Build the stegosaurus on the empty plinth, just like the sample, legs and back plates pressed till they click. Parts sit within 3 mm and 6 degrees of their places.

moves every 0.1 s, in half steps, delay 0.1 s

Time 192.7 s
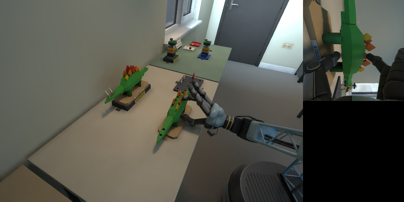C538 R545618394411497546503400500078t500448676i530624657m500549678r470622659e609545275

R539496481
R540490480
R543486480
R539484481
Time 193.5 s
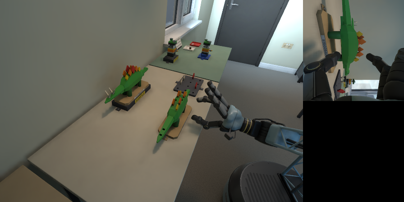C538 R559614388411497546503400500078t500448676i530624657m500549678r470622659e616541268

hold
hold
hold
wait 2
R496490502497500494500t500504500m500496500r500502498
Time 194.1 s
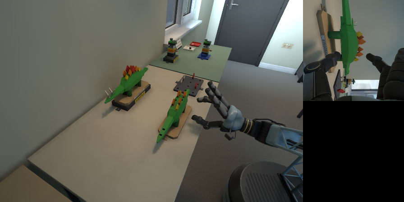C538 R559614388411497546503400500078t500448676i530624657m500549678r470622659e617541268

R490480505492500488500t500507500m500493500e507444510
R483466509488500478500t500510500m500490500e523412505
R478456512485500469500t500511500m500489500r500503497e540392498
R478448512482500464500t500512500m500488500e548376509
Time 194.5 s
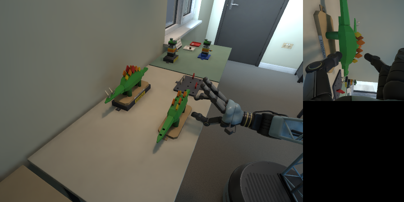C538 R556610389411510545492400506064t500455676i530624657m500542678r470621660e619531269

R479448514482500464500t500512500m500488500e549372521
R478450515483500465500t500512500m500488500e545372534
R479454514485500467500t500512500m500488500e543376545
R482460516485500469500t500512500m500488500e539384555
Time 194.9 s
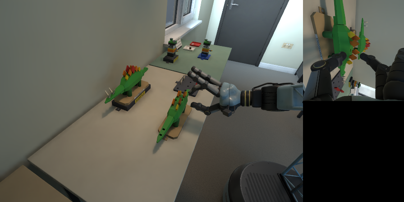C538 R551600391417537542468407518036t500468676i530624657m500528678r470621661e628506272

R485464519486500471500t500503499m500496499e535394562
R487468520488500472500t500515495i500498502m500478492r500502498e534396572
R489468520486500474500t500502500i500500499m500498500r500504496e532398584
R497476530488500475500t500503501m500500502e523410590
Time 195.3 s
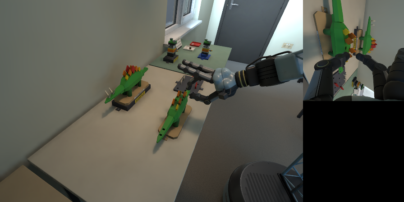C538 R548594395427557537450418527009t500480674i530624658m500512675r470620661e635483285

R504486539489500476500t500500501i500501499m500501502r500505496e515422596
R507492545489500479500t500516493i500500499m500475488r500502498e511430603
R509492546489500479500t500500501i500504496m500502501r500504496e516432610
R513496550489500479500t500498502i500505496m500508503e510444604
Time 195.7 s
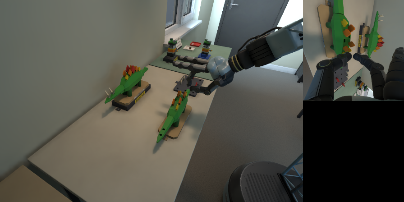C538 R549591403437570532438429533000t500485673i530619662m500504673r470622659e639467304

R521502560489500479500i500508493e495468582
R527508568491500481500i500505496e480488566
R531512572489500479500e462510541
R534514584488500478500e443528535
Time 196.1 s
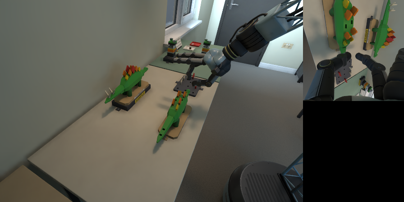C538 R554592415447581527429441538012t500481676i530625657m500516678r470624657e638460321

R538516592486500474500e432538541
R544518606486500471500e424544555
R548520613485500469500
R548522613485500469500
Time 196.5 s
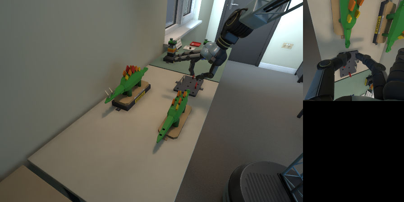C538 R563595435463591518420459543012t500481676i530624657m500516678r470624657e625467330

R547526611485500469500
R542532604486500471500
R536542593488500475500
R528554572491500481500
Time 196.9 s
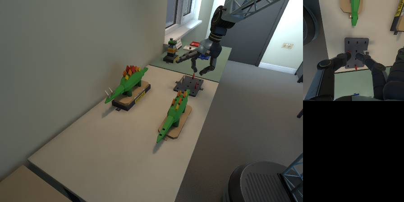C538 R572602457483598507413482546012t500481676i530624657m500516678r470624657e608480348

R522564553494500486500
R512566528497500492500
R503562511
R501544501
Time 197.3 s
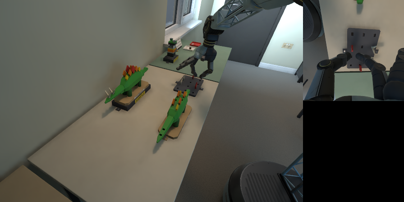C538 R576615467493600503412492547012t500481676i530624657m500516678r470624657e598493361

R499528499
R500512500
hold
hold
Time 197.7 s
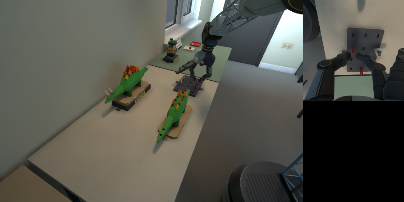C538 R576620467492600503412492547012t500481676i530624657m500516678r470624657e596496363

hold
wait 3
R500506500
R500514500
R500524503
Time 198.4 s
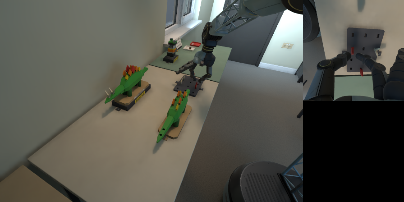C538 R576621467492600503412492547012t500481676i530624657m500516678r470624657e596496363

R502530504
R502526504500502500500e496508516
R501516501e499502510
R500506500e500500506
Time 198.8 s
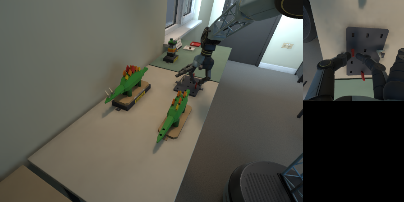C538 R576626468492600503412492547012t500481676i530624657m500516678r470624657e594499365

Re499502501
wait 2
Rt500502500m500498500
Rt500505500m500495500
hold
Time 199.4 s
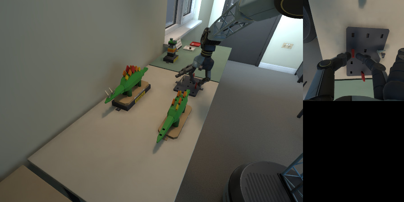C538 R576627467492600503412492547012t500481676i530624657m500516678r470624657e594499366

Rt500505500m500495500
Rt500505500m500495500
Rt500507497i500499500m500490496r500499501
Rt500521489i500496503m500467481r500495504
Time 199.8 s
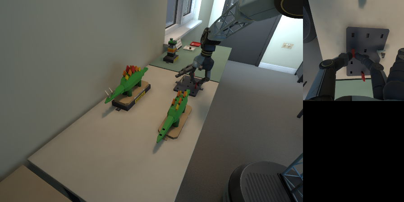C538 R576627467492600503412492547003t500486676i530624657m500512679r470624657e594499366

Rt500534478i500493506m500450462r500493506
Rt500537475i500492506m500446456r500492506
Rt500537476i500492506m500446456r500492506
Ri500492506r500492506
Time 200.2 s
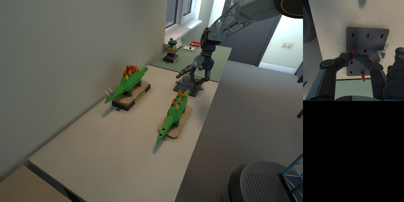C538 R576627467492600503412492547000t500489675i530618662m500510677r470618662e594499366

Ri500492505r500492505
Ri500492505r500492505
Ri500492505r500492505
R500498500i500492505r500492505
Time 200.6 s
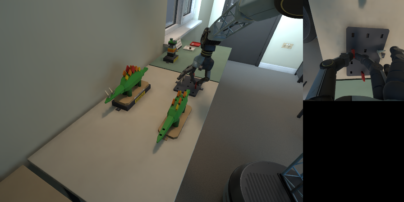C538 R576627467492600503412492547000t500489675i530608669m500510677r470608669e594499366

R500488500i500492505r500492504
R500476497i500492504r500491504
R497462492
R492452485
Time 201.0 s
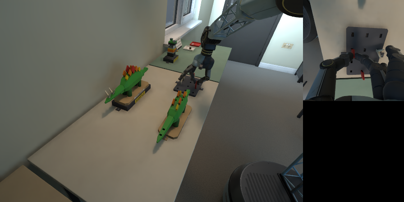C538 R576624467492600503412492547000t500489675i530599675m500510677r470599674e595498365

R482450475i500497501r500498501
R470452462
R454448444
R439442430
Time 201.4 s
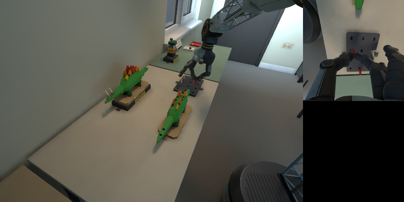C538 R573614462492600503412491547000t500489675i530595676m500510677r470595676e598493358

R426440424501498501500
R419440423
R415442424
R415442424499500501500e515492448
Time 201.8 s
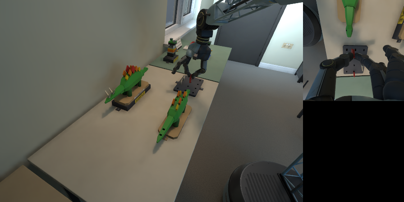C538 R558602447491600504412490547000t500489675i530594676m500510677r470595676e601489343

R415442424e517492453
R420442421500500503500e515494451
R430448411e518494446
R441452402e522492441
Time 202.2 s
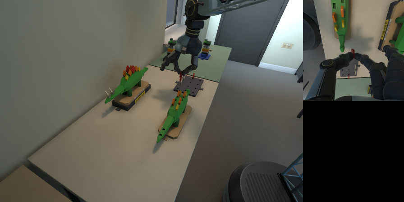C538 R541590431491599504412490547000t500489674i530594676m500510677r470595676e604488332

R462462397501500501500e530490435
R479478396
R499500401
R508520415
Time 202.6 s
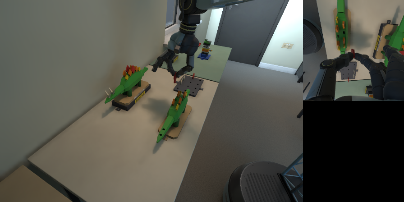C538 R532582410490599505412489547000t500489674i530594676m500510677r470595676e610487318

R509540440
R504550466
R501542487
R503528497
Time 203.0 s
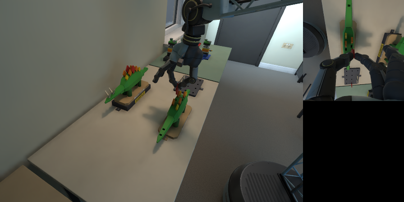C538 R533589397490599505412489547000t500489674i530594676m500510677r470595676e613488308

R503512500
hold
hold
Rt500536477m500445455
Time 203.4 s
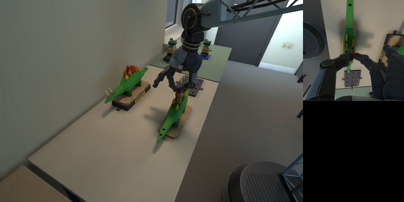C538 R533593396490599505412489547000t500489675i530594676m500510677r470595676e612489308

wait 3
R500504503502500504500
R500508506502500507500
R500510503
R500512503
R500514500
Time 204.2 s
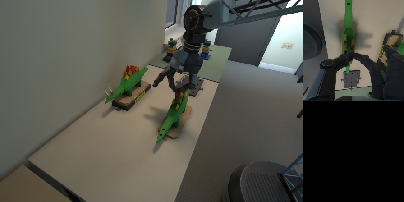C538 R533594397487599506413486547000t500489675i530594676m500510677r470595676e613489308

R500516500e496500504
R500520500
R500524500
R500524500
